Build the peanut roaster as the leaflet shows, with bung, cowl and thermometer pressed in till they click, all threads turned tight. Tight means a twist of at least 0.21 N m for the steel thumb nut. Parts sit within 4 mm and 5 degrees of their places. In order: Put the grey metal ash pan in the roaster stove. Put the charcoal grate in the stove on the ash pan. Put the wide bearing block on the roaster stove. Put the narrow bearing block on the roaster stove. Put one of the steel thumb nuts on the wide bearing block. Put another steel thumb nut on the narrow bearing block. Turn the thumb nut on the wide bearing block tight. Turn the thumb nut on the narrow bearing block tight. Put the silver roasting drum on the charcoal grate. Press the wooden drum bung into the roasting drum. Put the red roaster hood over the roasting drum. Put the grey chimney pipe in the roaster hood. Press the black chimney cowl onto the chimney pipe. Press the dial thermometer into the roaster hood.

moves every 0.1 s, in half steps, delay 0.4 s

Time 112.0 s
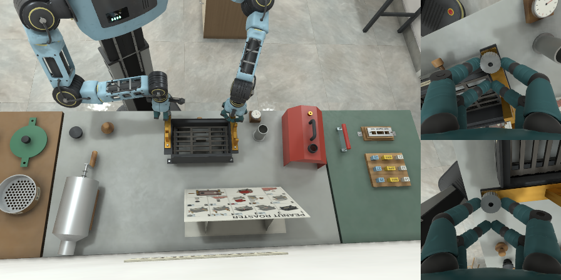C568 R474765380500600500497500400027t518479631i519522631m481508627r481492627e398719375 L546765378500600500596500472027t519521631i519478631m481492627r481508627e556680448

R511498485501366502500r500495501e521462444 L517492512500366500500t499499500m500495501
R514498489501366502500 L516496516500366500500m500497501r500503501
R516500492500366500500 L510498518500366500500
R519500495502366499500 L507498521500364500500e502504519
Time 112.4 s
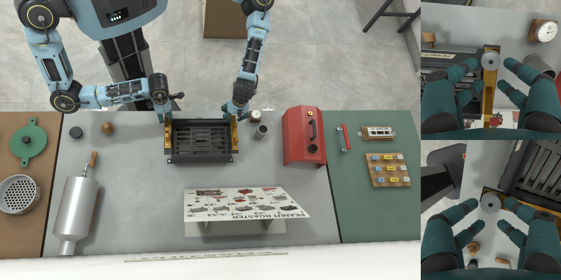C568 R475765377500600499554500416034t518475631i519525631m481520630r481480630e400714364 L549763378500600500595500531034t519525631i519475631m481480630r481520630e556681450

R520500499503366500500 L502500522501364502500
R518498506501364502500 L499500521501364502500
R516498510501364502500 L495500522500366500500
R514498514500366500500 L491498523500366500500
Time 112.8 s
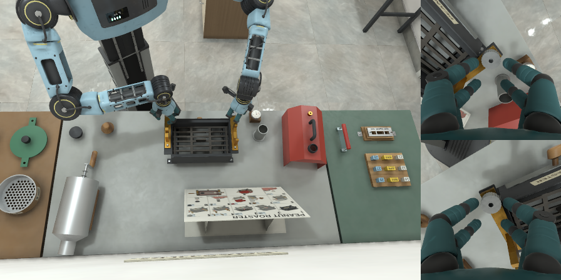C568 R478765375499600499599500483033t518476631i519525631m481524631r481476631e404708356 L551763381500600500542500591033t518524631i519475631m481476631r481524631e557682453

R511498517502366499500 L485498520500366500500e499506521
R508498519500366500500 L483498517500364500500e499506514
R504498520500366500500 L479498512500364500500
R499498521501366502500 L476500509500364500500
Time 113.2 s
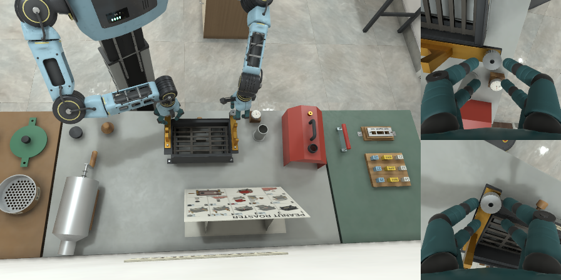C568 R481765376499600499579501562033t518476631i519525631m481524631r481476631e410702351 L552763384499600500461500592033t518524631i519476631m481476631r481524631e557684457

R495498522501364502500 L474498503500366500500
R491498520501364502500 L476500499500366500500
R487498519500366500500 L475504495500364500500e489520493
R483498517502368499500 L478510492500366500500
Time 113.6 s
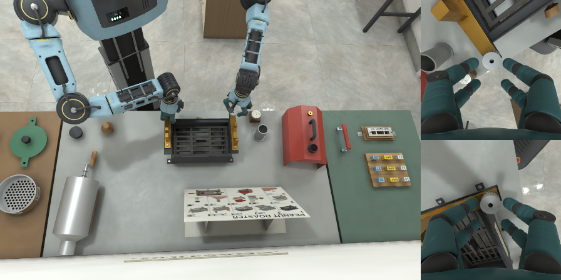C568 R483765379500600499508501600033t518476631i519525631m481524631r481476631e415696348 L549763387499600500406499533033t518524631i519476631m481476631r481524631e556685460

R482500512500376500500 L483512488500376500500
R482500510501394502500 L485512489500394500500
R487500506501430502500 L491508492500430500500
R493498504
